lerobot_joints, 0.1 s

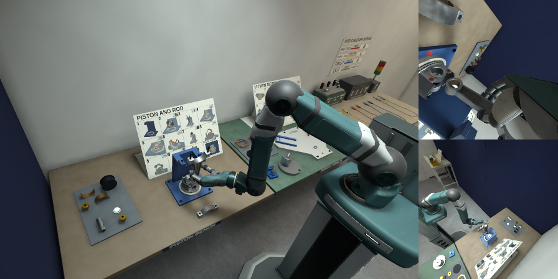R joints 49 60 126 -92 -88, 394 -434 176, 7 -100 -7, 100 7 -1, 24, tips 15 27 124, 24 65 125, 7 67 125. Torso joints 796. Base. Camera 774 140 856, -47 -64 -61, -85 52 10
{"j1.pos": 49.0, "j2.pos": 60.4, "j3.pos": 125.5, "j4.pos": -92.3, "j5.pos": -88.1, "grip.pos": 25, "thumb_x.pos": 15.4, "thumb_y.pos": 27.2, "thumb_z.pos": 123.7, "index_x.pos": 24.2, "index_y.pos": 65.5, "index_z.pos": 125.0, "middle_x.pos": 6.8, "middle_y.pos": 66.6, "middle_z.pos": 125.1, "t1.pos": 796.3, "forward.pos": 0.0, "left.pos": 0.0, "turn_left.pos": 0.0}

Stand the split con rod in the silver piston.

{"j1.pos": 49.4, "j2.pos": 60.4, "j3.pos": 124.8, "j4.pos": -91.5, "j5.pos": -88.1, "grip.pos": 9, "thumb_x.pos": 16.4, "thumb_y.pos": 57.7, "thumb_z.pos": 111.2, "index_x.pos": 21.8, "index_y.pos": 49.8, "index_z.pos": 119.8, "middle_x.pos": 5.8, "middle_y.pos": 51.7, "middle_z.pos": 119.1, "t1.pos": 796.5, "forward.pos": -0.2, "left.pos": 0.0, "turn_left.pos": 0.0}
